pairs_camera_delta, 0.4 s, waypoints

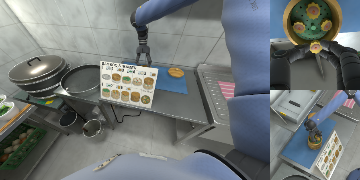R 73 -189 767, 7 89 44, 94 9 -33, 25, tips 0 -25 176, 15 23 178, -15 23 178. Base. Camera 619, 0 -66 -75

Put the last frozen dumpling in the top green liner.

position x=+0 y=+25 z=+26 rotation rx=-0.1 ry=-0.4 rz=+0.3 grip=-15 thumb thumb_x=+0 thumb_y=+8 thumb_z=-3 index index_x=+0 index_y=-6 index_z=-2 middle middle_x=+0 middle_y=-6 middle_z=-2 | base forward=+0 left=+0 turn_left=+0.0
